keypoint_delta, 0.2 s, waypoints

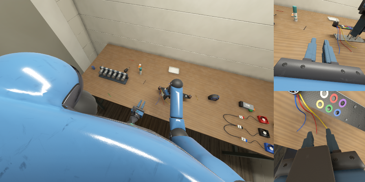R 263 744 351, 0 100 4, 97 -1 24, 36. L 48 739 301, 43 17 89, 90 0 -44, 20. Base. Camera 1654, 0 87 49, 100 0 0

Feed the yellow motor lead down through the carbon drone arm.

R510518505503500488497500505 L501500500497501502497501501 B500499500
